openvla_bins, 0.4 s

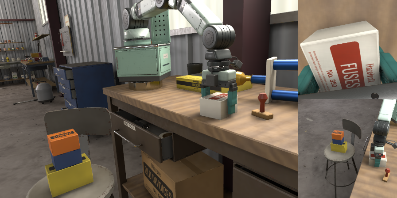R 228 27 732, 7 97 24, 65 13 -75, 83. Camera 1122, -8 -97 -24

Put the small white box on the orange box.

127 119 126 128 128 128 218
